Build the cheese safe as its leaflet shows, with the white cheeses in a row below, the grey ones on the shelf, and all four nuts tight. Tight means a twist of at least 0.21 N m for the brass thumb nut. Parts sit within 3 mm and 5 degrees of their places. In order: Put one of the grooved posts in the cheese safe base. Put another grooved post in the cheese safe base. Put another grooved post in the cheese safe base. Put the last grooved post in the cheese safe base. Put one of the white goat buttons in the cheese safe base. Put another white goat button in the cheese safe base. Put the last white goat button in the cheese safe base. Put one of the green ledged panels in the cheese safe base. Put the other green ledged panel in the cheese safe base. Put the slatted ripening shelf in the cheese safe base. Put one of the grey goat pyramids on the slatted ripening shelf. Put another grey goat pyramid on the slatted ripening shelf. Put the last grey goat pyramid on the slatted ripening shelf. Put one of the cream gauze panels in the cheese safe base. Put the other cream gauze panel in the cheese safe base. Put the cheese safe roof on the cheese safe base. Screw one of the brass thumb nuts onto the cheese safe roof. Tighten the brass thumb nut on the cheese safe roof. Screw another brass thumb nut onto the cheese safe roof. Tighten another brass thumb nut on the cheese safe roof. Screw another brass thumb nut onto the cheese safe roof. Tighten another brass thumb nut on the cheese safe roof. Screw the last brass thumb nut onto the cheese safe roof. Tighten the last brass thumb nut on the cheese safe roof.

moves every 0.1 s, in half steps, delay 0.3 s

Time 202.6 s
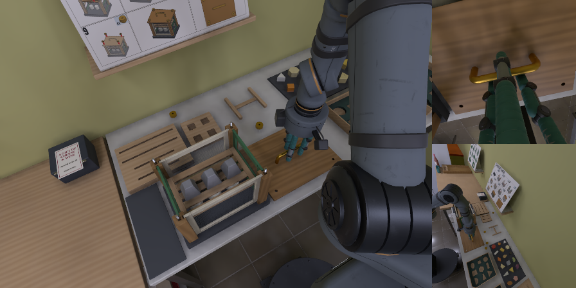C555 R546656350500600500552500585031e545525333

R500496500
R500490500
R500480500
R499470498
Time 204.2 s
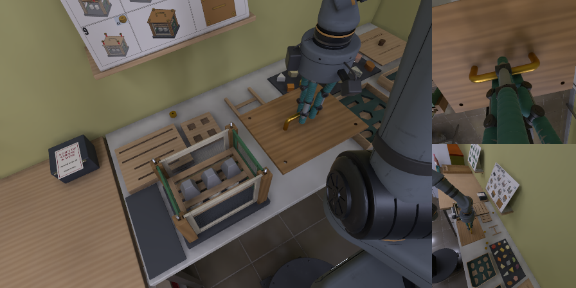C555 R546608350500600500552500585020e546501303

R447480422
R442492411
R443500408
R443504408
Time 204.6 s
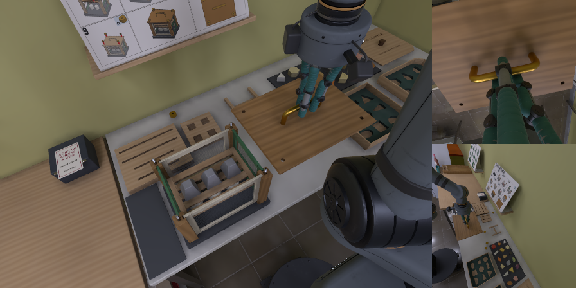C555 R540596341500600500553500585020e544498289

R441506410e486500428
R441510410e480500432
R442512411e480500437
R449512418e485500443
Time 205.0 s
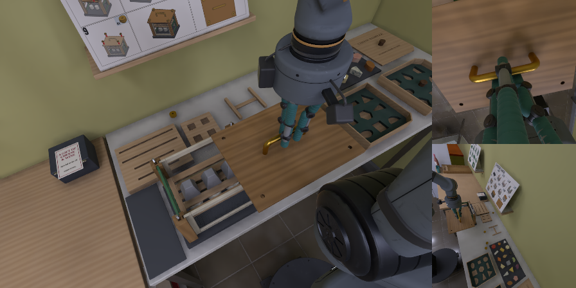C555 R527596321500600501553499585020e541498271

R463508440e490500459
R475504461
R487502484
hold
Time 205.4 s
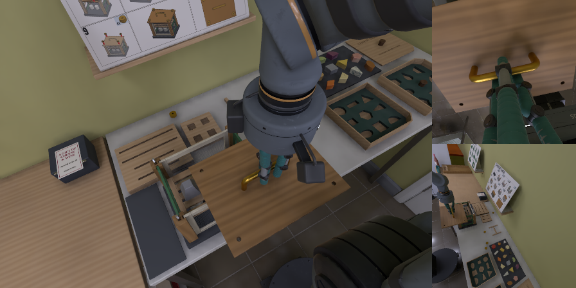C555 R515600303500600500553500585020e537498257

R500498500
hold
hold
hold
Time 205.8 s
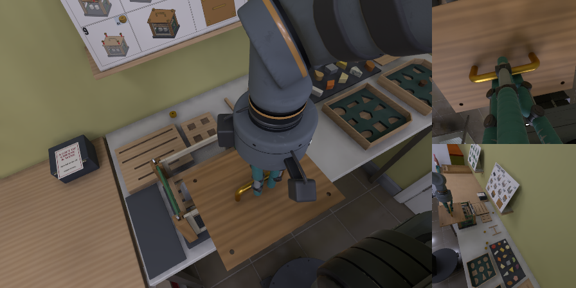C555 R513600300500600500552500585020e536498254

R490498507
R480496513
R463496524
R450498533500500500500
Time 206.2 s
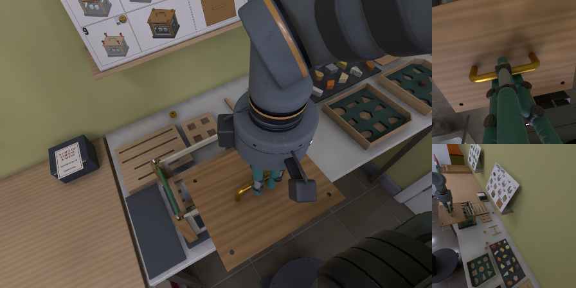C555 R513600300500600500552500585020e536498254

R440498537
R437498539498500501500
R438496540
R440496539
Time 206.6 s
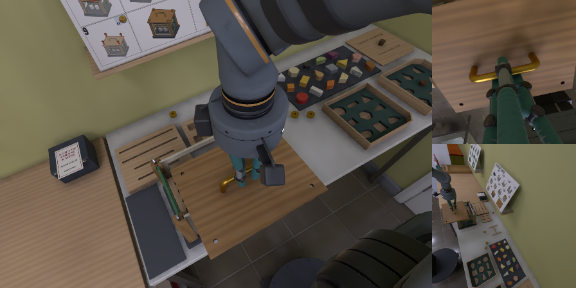C555 R504600305501600499553500585020e532498260

R445500536501500502500
R455502529
R472506519
R487508509501500502500
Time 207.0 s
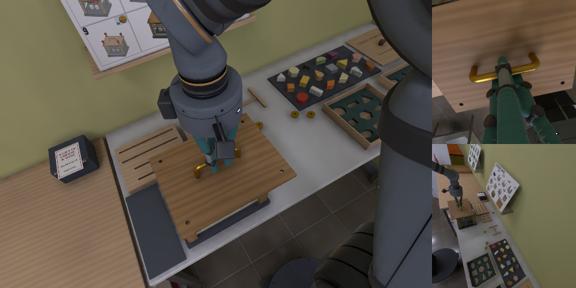C555 R491600314501600498553501585020e523501271

R497508502
R500506500
R500504500
R500502500
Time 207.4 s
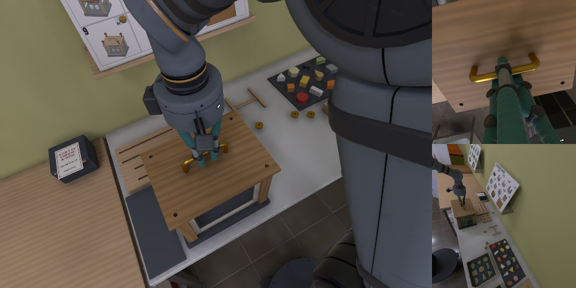C555 R485602317501600498553501585020e518503277

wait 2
R500504500
R500508500
R500516500
R500524500499500498500
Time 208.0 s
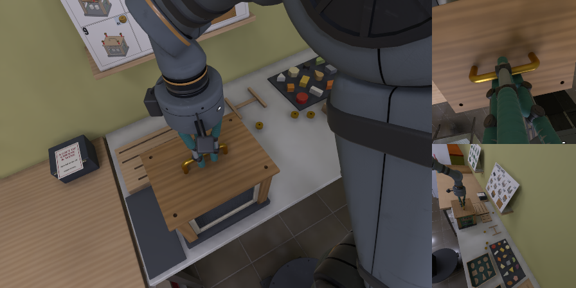C555 R485603317501600498552501585020e518504277

R500530500
R500530500
R500526500
R500524500
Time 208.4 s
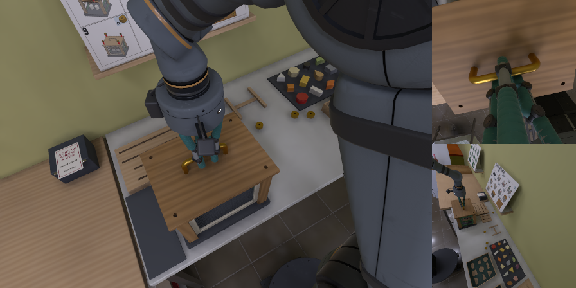C555 R485604317500600499552501585020e518504277

hold
hold
hold
R500504500
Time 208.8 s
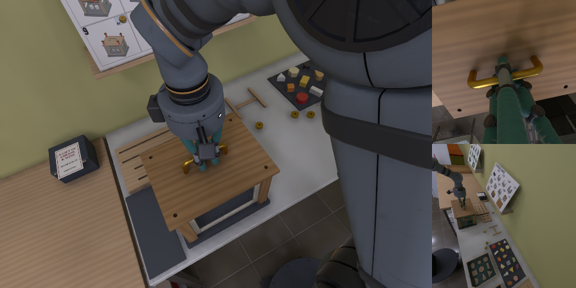C555 R485607317501600499552501585020e517504278

R500498500500500500500
R501494502
R501492502
hold
R501496502
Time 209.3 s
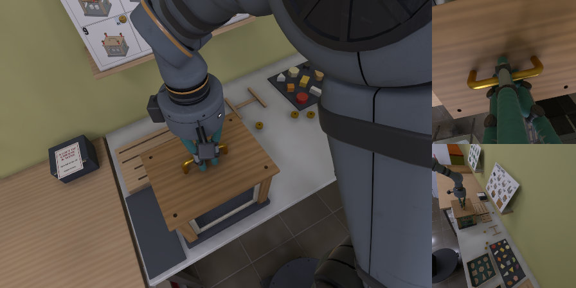C555 R485607317501600499552501585019e517504278

hold
hold
hold
R500498500
R500500500
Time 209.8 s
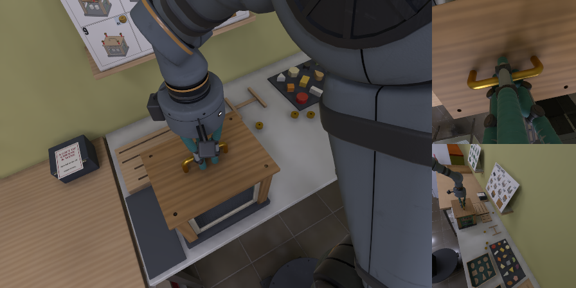C555 R485606318501600499552501585019e517504278

R500502500
R502504499
R502504499
R500504500
R500502500
hold
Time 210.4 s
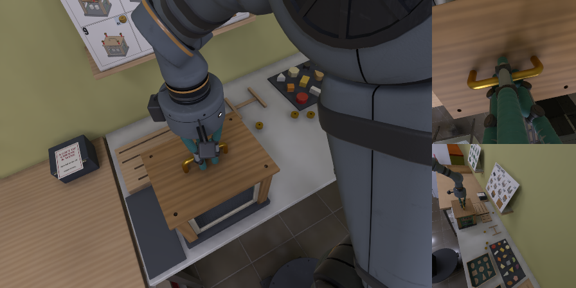C555 R485607318501600499552501585019e517504278

hold
hold
R500502500
R500506500
R502512499
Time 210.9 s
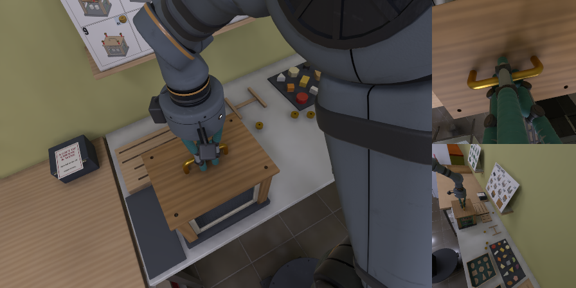C555 R485608318501600499552501585019e517505279

R502514499
R500512500
R500510500
R500506500
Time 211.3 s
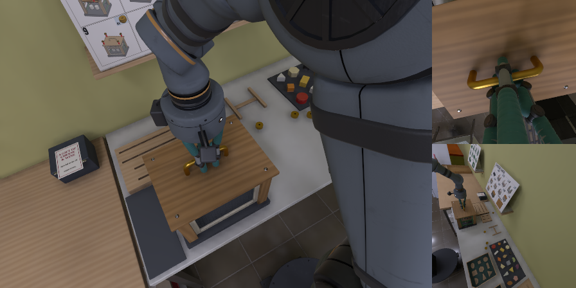C555 R485610318501600499552501585019e516505279

R502504499
hold
hold
hold
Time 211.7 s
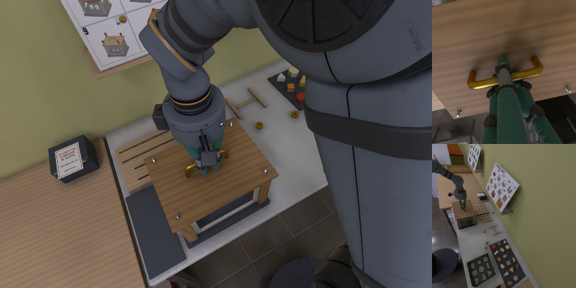C555 R485613318501600499553501585019e515506280

R500498500
hold
hold
hold
R500500500500500500521
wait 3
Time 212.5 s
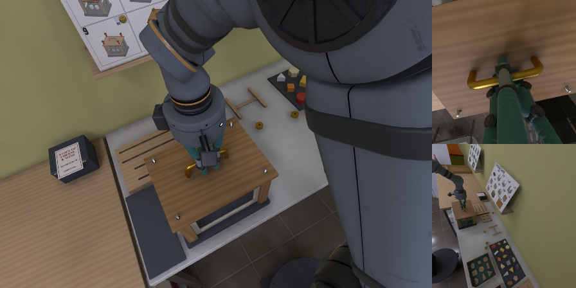C555 R485613318501600499552501585019e515506280

hold
hold
R500498500
R500492500
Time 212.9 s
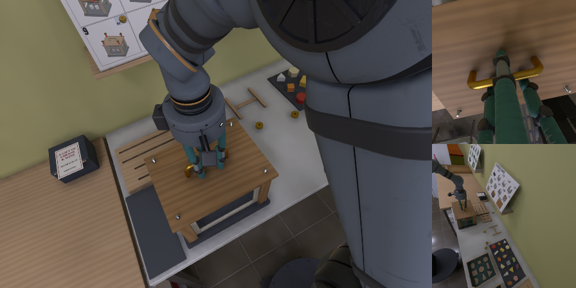C555 R485613318501600499552501585040e515506280

R500480500
R500458500
R499442506
R494440513503500501500
R489456531505498504500
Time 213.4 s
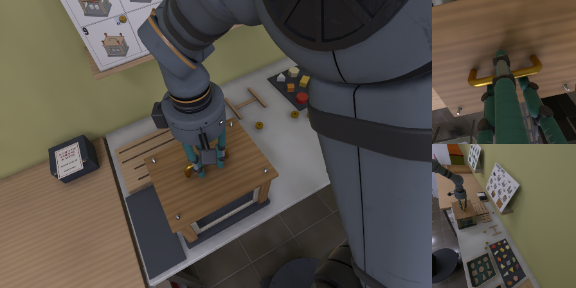C555 R485611318501600499552501585040e516505280

R479478556509496506500
R471494581512494507500
R465500597514494507500
R462504603515494509500
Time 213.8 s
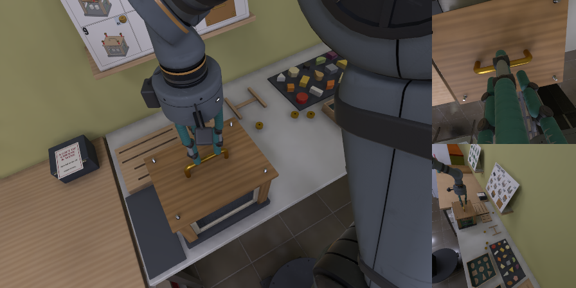C555 R484599321499600501552499585040e519503278

R462510603517494511500
R461520597517494511500
R460538588517492511500
R459558579516492513500
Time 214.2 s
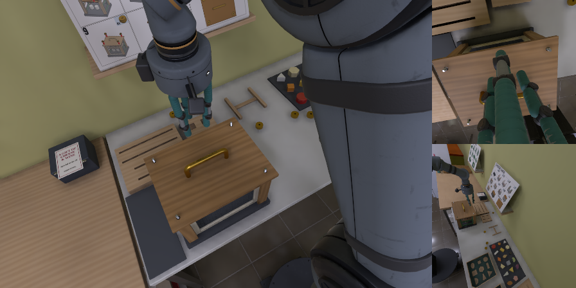C555 R477598340494599510548494587040e516506288

R459572572516494513500
R458576568518494512500e474548536
R460578567518494512500e473556539
R459578565518494512500
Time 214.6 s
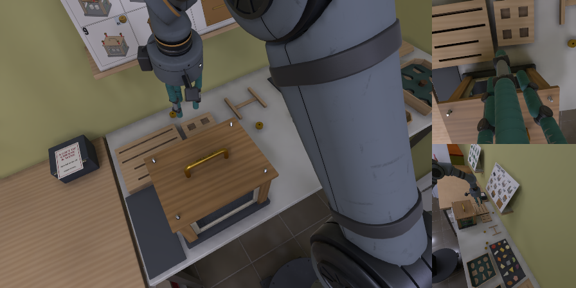C555 R469606359486597520544488589040e511513300

R461578568516494513500
R459580569516492513500
R459580569516492513500
R458576563516494513500
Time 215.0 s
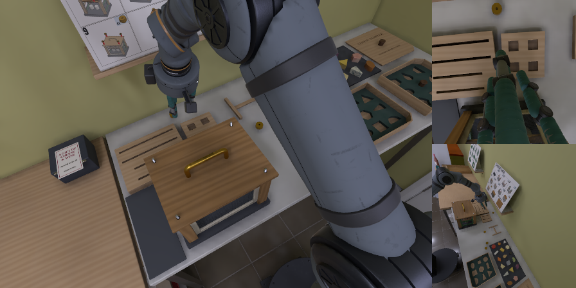C555 R460623374478593530542481589040e505525309

R461572561516494513500
R465564556513494513500
R475548542510496508500
R481528526506498506500
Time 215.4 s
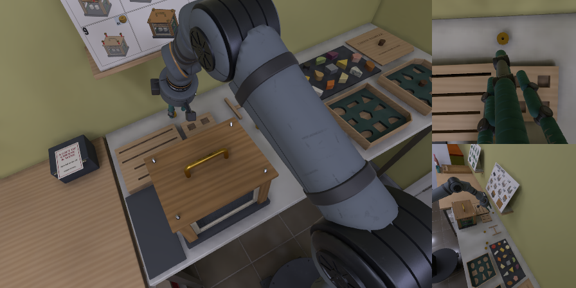C555 R452640388469587538539475589040e501541320

R488510510
hold
hold
R500500500
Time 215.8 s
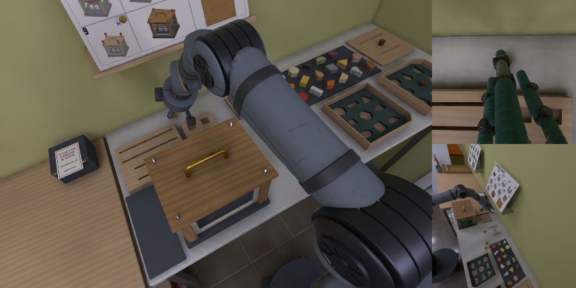C555 R447651398463583542538472588040e499553327

R499502503501500502505
R497506507
R494512513
R489522519
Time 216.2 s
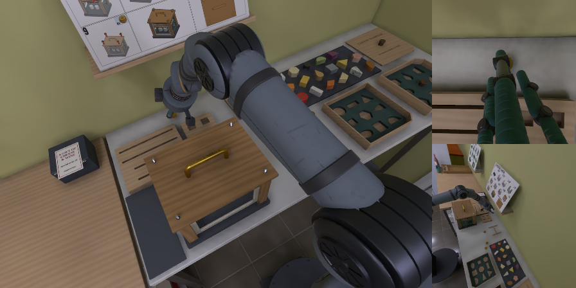C555 R446651398462582543538472588040e499554327

R486530523
R484532520
R487524516
R491516508
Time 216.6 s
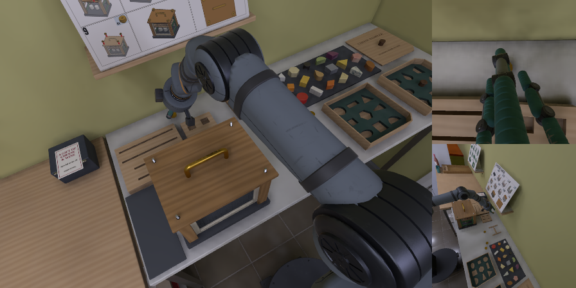C555 R445653400462582543538471588045e499558329

R496508505
hold
R498502501
hold
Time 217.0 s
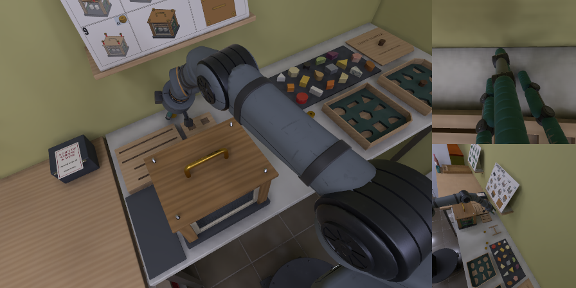C555 R442659404462582543538472588045e499565332

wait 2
R498502501500500500460
R498504501500500500460
R498502501500500500460
R497500499500500500460
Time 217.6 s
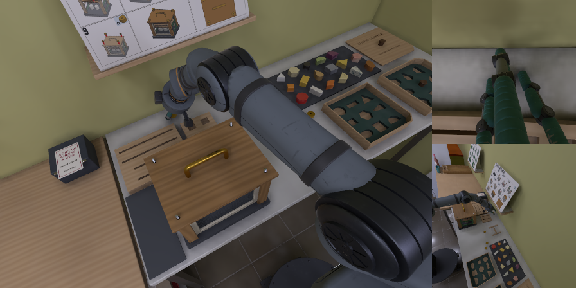C555 R442659404462582543538471588045e499566332

hold
hold
hold
hold
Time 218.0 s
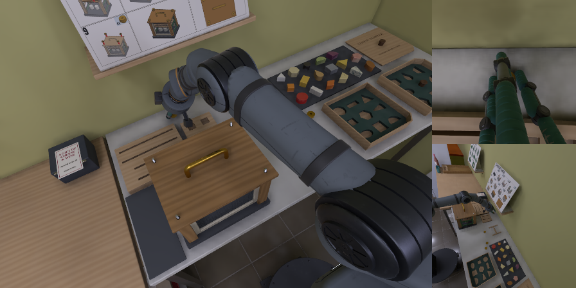C555 R442659404462582543538471588034e498566332

R501492502
R502482499
R504468488
R507452474
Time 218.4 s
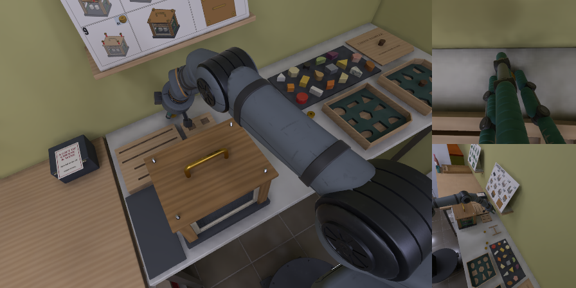C555 R442659404462582543538471588033e498566332

R512438456e502426458
R517430441499502498500e502414448
R518426429e506406439
R521424426499502498500
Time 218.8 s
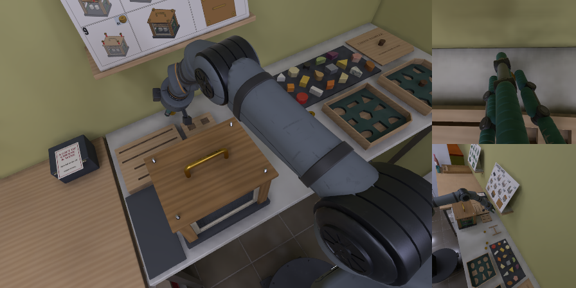C555 R443653402462581544538471588033e498558330

R523426425499502498500
R523426425
R522430424
R522432424499502498500
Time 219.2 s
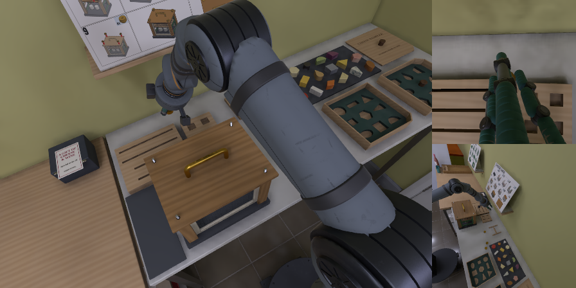C555 R446637388462581544539471587033e500540317

R524438420
R525444414499502498500
R528452410
R528458408499502498500
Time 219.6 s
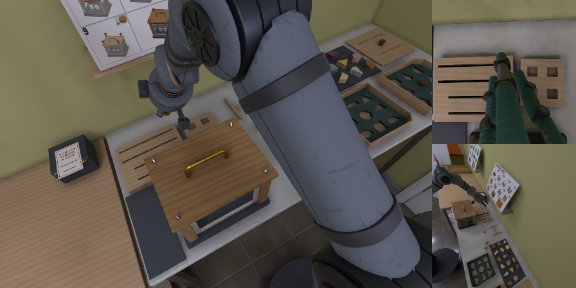C555 R450621372462581545540471587033e504523302

R527462406
R527468406498504497500
R527480406
R526490412
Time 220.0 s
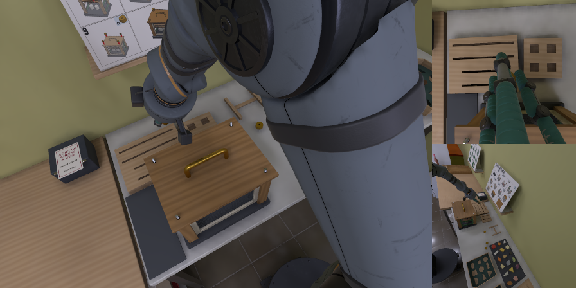C555 R455610353463581545541471586033e510512283

R520496432
R512500456499502498500
R506500480
hold
